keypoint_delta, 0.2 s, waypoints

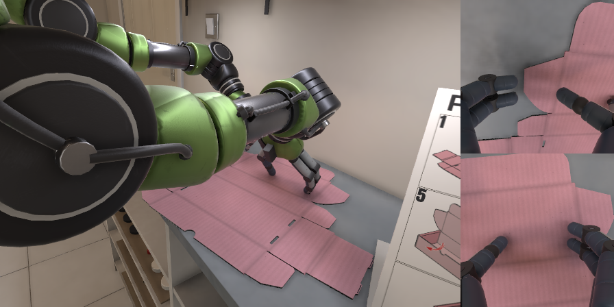R 149 291 516, 36 88 32, 74 -6 -67, 78, tips 0 -48 145, 12 47 147, -12 47 147. L 35 291 663, 8 99 -7, 76 -10 -65, 44, tips 0 31 130, 12 -30 131, -12 -30 130. Base. Camera 313, 2 42 91, 100 -5 0

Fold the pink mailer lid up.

R498509501493504502505501492t500492500i500501500m500499501 L502519499495502506501499501t500501499i500500500m500500500 B500500500
